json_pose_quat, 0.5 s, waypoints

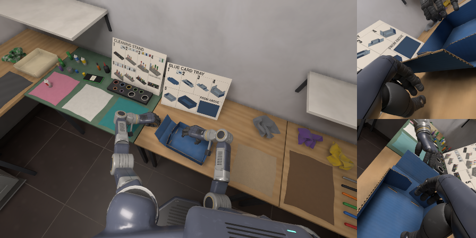R 500 96 104, 5 22 -97, 28 94 22, 69, tips 15 6 124, 21 91 126, 4 89 125, -12 88 122, -27 91 109. L 570 322 50, 20 -42 -89, -38 80 -46, 6, tips 15 -36 124, 21 -57 125, 4 -57 125, -12 -58 122, -27 -59 109. Base. Camera 96 121 1004, 50 7 -86, 21 -98 5
{"right": {"position": [0.500, 0.096, 0.104], "rotation": [0.011, 0.141, 0.984, 0.112], "gripper": 0.069, "thumb": [0.015, 0.006, 0.124], "index": [0.021, 0.091, 0.126], "middle": [0.004, 0.089, 0.125], "ring": [-0.012, 0.088, 0.122], "little": [-0.027, 0.091, 0.109]}, "left": {"position": [0.570, 0.322, 0.050], "rotation": [0.053, -0.216, 0.947, -0.232], "gripper": 0.006, "thumb": [0.015, -0.036, 0.124], "index": [0.021, -0.057, 0.125], "middle": [0.004, -0.057, 0.125], "ring": [-0.012, -0.058, 0.122], "little": [-0.027, -0.059, 0.109]}, "base": [0.000, 0.000, 0.000]}

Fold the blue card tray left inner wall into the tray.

{"right": {"position": [0.519, 0.178, 0.090], "rotation": [0.019, 0.139, 0.978, 0.154], "gripper": 0.096, "thumb": [0.015, -0.012, 0.124], "index": [0.021, 0.105, 0.125], "middle": [0.004, 0.106, 0.125], "ring": [-0.012, 0.105, 0.122], "little": [-0.028, 0.101, 0.104]}, "left": {"middle": [0.004, -0.056, 0.125]}}
